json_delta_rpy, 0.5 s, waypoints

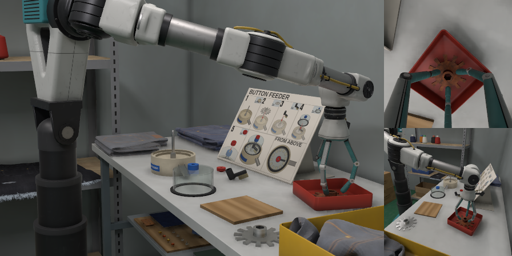R 652 -402 36, 0 0 -100, -27 -96 0, 49, tips 0 -29 200, 26 15 200, -28 17 200. Base. Camera -539 -1317 467, 59 79 -17, 80 -60 0

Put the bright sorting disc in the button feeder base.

{"arm": {"position": {"x": -76.1, "y": -17.7, "z": 80.0}, "rotation": {"roll": 0.1, "pitch": 0.2, "yaw": -0.4}, "grip": 0.26, "thumb": {"thumb_x": 0.0, "thumb_y": 0.1, "thumb_z": 0.0}, "index": {"index_x": -1.3, "index_y": -0.8, "index_z": 0.0}, "middle": {"middle_x": 3.0, "middle_y": -1.9, "middle_z": 0.0}}}
